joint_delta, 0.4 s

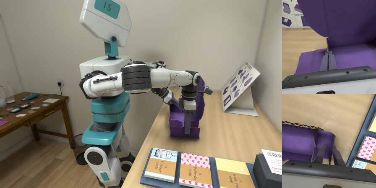R joints 111 38 -114 98 -73 76 -125, 476 -178 54, 0 4 -100, -1 -100 -4, 31. L joints 82 33 -105 128 -157 88 -77, 498 99 20, 78 -1 -63, -1 -100 0, 3. Torso joints 391. Base. Camera 382 -880 498, -17 92 -35, 99 16 -4

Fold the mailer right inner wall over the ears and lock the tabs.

R500490492492491512502487 L488501488489491488504497 T499 B500500500
